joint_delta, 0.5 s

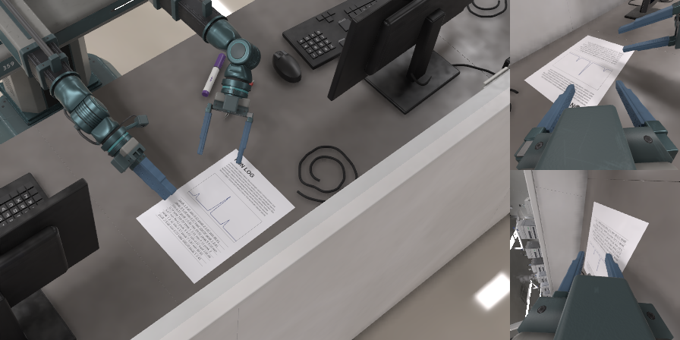R joints 1 36 23 28 -29 59, 719 -125 64, 88 21 -43, -42 -11 -90, 40. L joints 3 44 85 55 -61 -68, 703 36 47, 52 -69 -50, -78 -62 5, 80. Torso joints 498. Camera 1523 -609 1630, -39 36 -84, 63 78 4

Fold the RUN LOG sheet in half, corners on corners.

R492508508416437577500 L484507507418484545500
